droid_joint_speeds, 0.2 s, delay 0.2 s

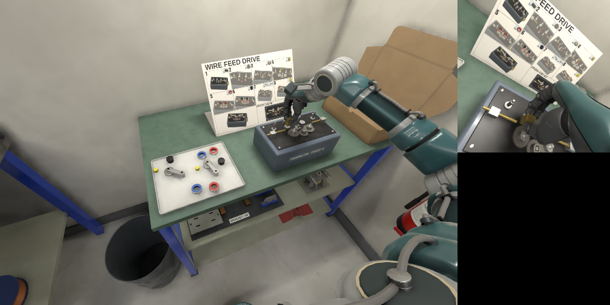R joints 43 74 -33 97 66 -69 22, 555 -425 1024, -1 0 -100, 99 -10 -1, 9, tips 15 34 125, 24 57 126, 6 59 125, -10 43 56, -22 42 51. Torso joints 720. Camera 127 -34 1441, 63 -24 -74, -36 -93 0

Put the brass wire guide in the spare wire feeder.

[-0.05, 0.01, 0.00, -0.11, 0.00, 0.09, -0.04, 1.00, 0.000, 0.000, 0.000, 0.000, -0.006, -0.001, 0.000, 0.000, 0.000, 0.000, 0.000, 0.000, 0.000, 0.000, 0.000, 0.000]
